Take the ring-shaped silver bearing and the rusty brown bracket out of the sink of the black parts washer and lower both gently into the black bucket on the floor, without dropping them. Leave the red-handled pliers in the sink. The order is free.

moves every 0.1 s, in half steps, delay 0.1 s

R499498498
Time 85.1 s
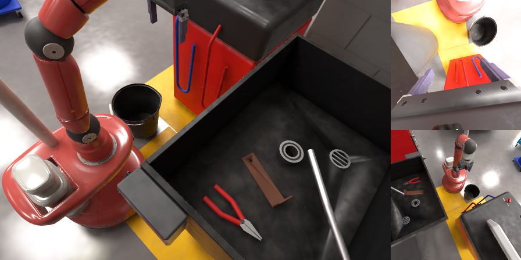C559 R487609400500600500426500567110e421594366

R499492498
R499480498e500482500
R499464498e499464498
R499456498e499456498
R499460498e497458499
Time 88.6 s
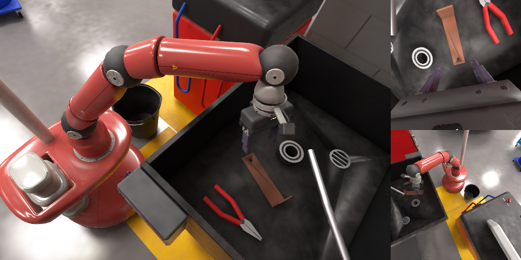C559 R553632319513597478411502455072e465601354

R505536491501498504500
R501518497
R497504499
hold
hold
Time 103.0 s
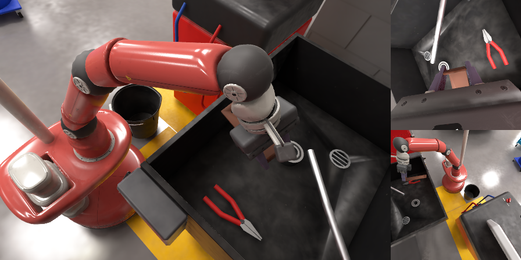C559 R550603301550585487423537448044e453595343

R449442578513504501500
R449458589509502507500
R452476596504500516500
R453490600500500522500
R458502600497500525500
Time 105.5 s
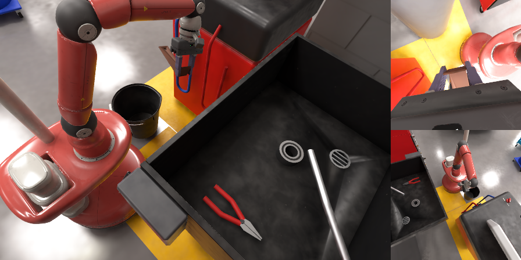C559 R499660406492591460421469446044e436589377

R443572546500494494500
R442572544502494493500
R440572543503492492500
R437572542503490492500
R434572541505490491500
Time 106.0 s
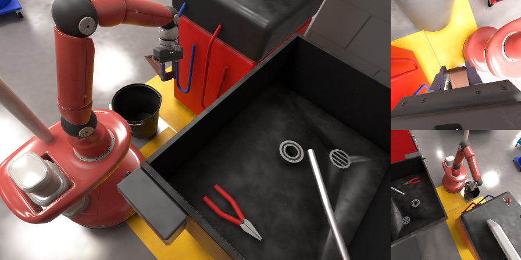C559 R483681419502591459423475441044e433589381

R435572538505492490500
R435572536506492489500
R437574536507490491500
R437574536507490491500
R437576536506490489500
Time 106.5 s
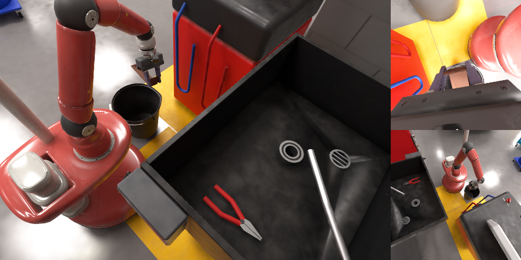C559 R465702429515592463426486434044e431590388

R440576532506490489500
R443580529507492491500
R448586527507492491500
R455590522505492491500
R463592516504494494500
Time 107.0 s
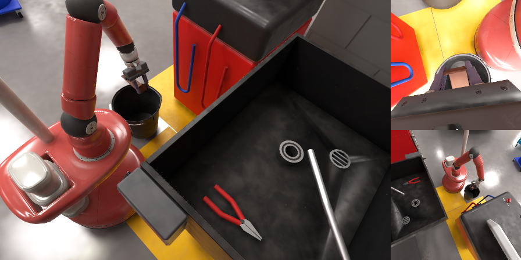C559 R450725437528591469431497428044e430598405

R476588509503496497500
R489576504
R496554501
R500534500503500501500
R502516499
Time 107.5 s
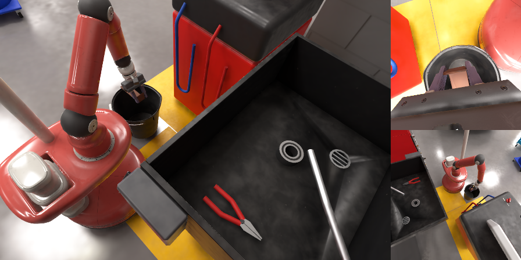C559 R446746439531590471433500426044e429611423

hold
hold
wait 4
R501496497
hold
hold
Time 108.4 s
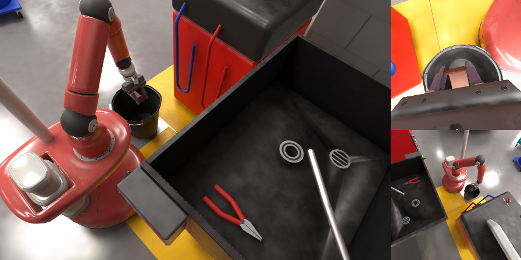C559 R446747439532590471433500426044e429612425

hold
R500510500
R500526500
R500548500
R501566502
R502584499498500501500
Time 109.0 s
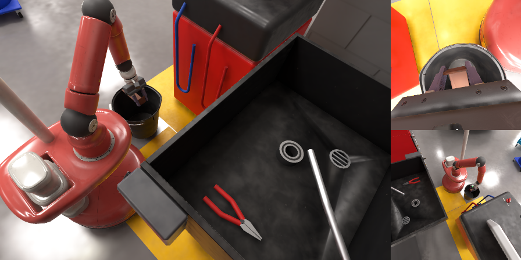C559 R446753439532590471433500426044e429617429

R502594499
R502600499
R500600500
R500600500500500500500
R500600500
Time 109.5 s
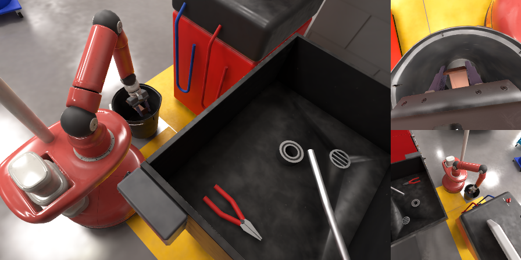C559 R447780439532590470432499426044e426641445

R502600499
R500600500
R500598500505498502500
R500594500
R500578500505500502500
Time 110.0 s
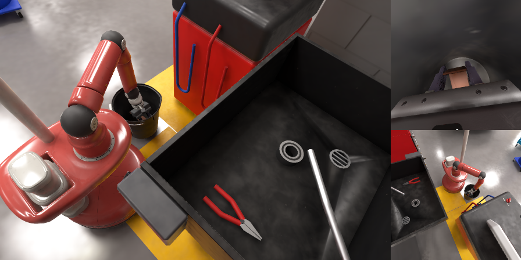C559 R447808439532590470432499426044e423668452

R500560500
R498542501
R498528501
R500520500
R500516500
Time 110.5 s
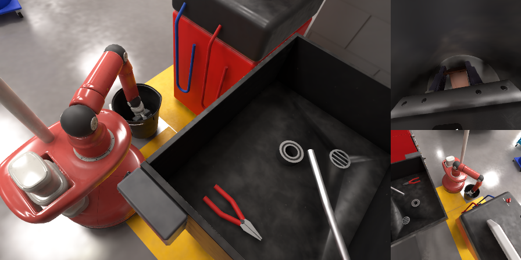C559 R447825439531590471432500426044e422684452

R500510500
R500504500500500500513
hold
hold
hold
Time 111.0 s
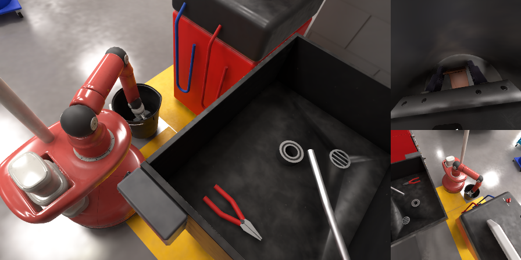C559 R447827439531591472433500426057e422687452

hold
hold
R500484500
R500466500
R500444500
R500426500497500499500
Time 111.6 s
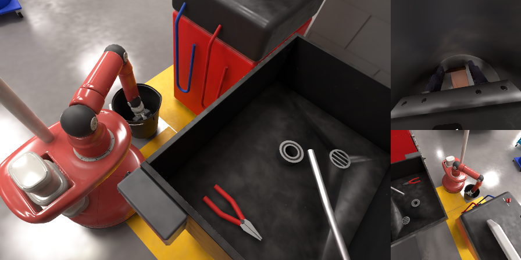C559 R447823439531591472432500426057e422684452

R501408502496500500500
R503396501494500500500
R507390497494498502500
R508390493494498502500
R513390490494500502500
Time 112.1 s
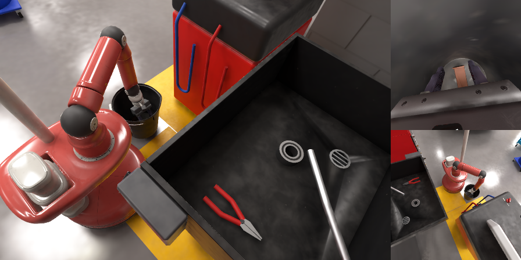C559 R448796439531590468433497426057e425660451

R515394490495500504500
R520394486495500504500
R523394482495500504460
R529396482495500504460
R535398480495500504467
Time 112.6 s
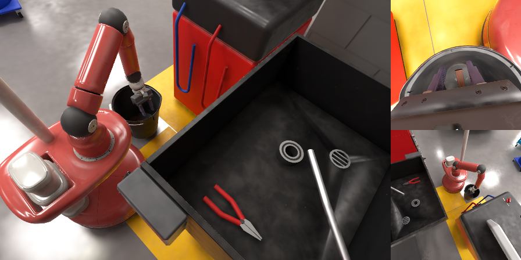C559 R453767436528589465434492426042e435632438

R538402476495500504500
R544404474495500504500
R547404473495500504500
R549406472498500505500
R548408470498502505500
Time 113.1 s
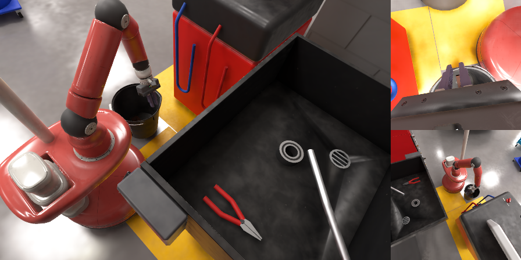C559 R465741429524589462434486426016e442611418

R550408470495502504500
R553408471495500504500
R553410471495500504500
R552410469
R554410468497500503500
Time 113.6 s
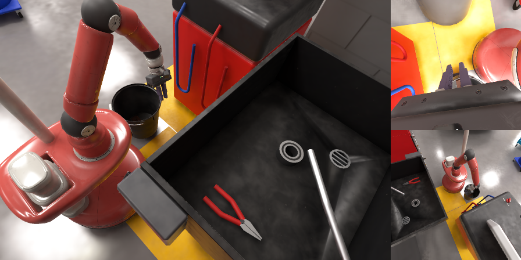C559 R479716421520589458435481427016e442598398

R554410468495500504500
R554410468
R554410468497500503500
R553410466497500503500
R553412466495500504500
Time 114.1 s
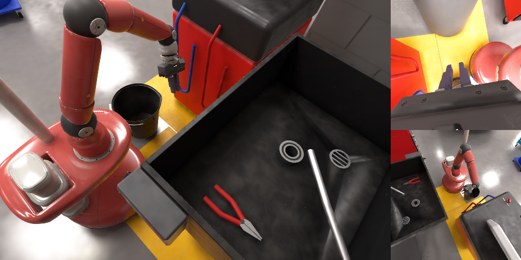C559 R493691413517588456435476427016e438591384

R553412466
R553410464496500501500
R553410464
R553410464498500501500
R550408463498498501500
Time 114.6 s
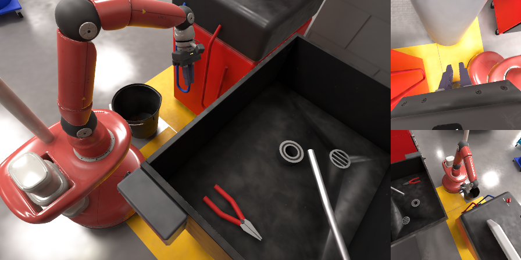C559 R508667404515587454436473428016e436589378

R547410462
R547410462499498498500
R547410460499496498500
R543408457501496497500
R541408456502496495500
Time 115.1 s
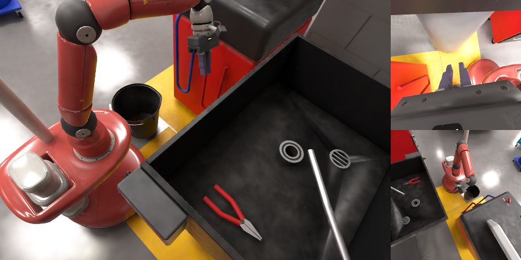C559 R521642394517587454438473426016e437588375

R539410452503494492500
R539410451503492490500
R538410449505492490500
R537412447505492490500
R538414442505490490500
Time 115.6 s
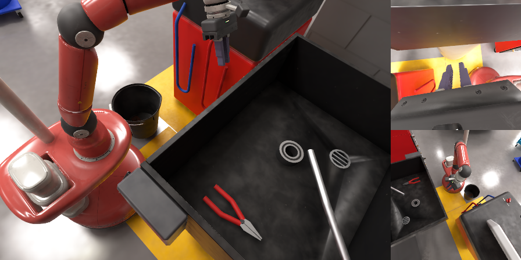C559 R532618381526587459441481422016e439589372

R541418439506488487500
R545426433508488486500
R553444426508490486500
R557464420506488489500
R560494418506488493500
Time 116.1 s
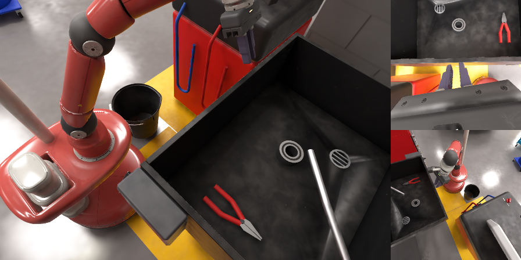C559 R544599363539586468448492415016e446591367

R560520418507490495500
R559544425506490498500
R553556432504490499500
R551568437504492500500
R546574441504492500500
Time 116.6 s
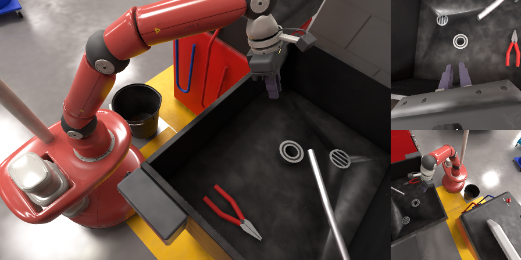C559 R561609343544587476456497410016e456595359

R545578444504492500500
R542578449503492501500
R538574459503494501500
R531564469503496501500
R522546479
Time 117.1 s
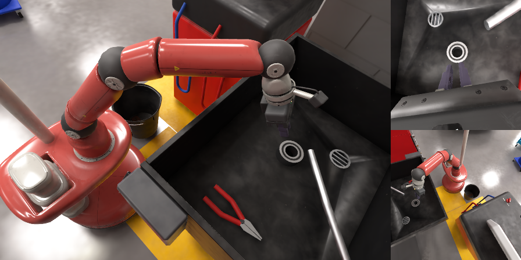C559 R573630330543588482463500407016e463600351

R514532486
R505514496
hold
hold
hold
hold
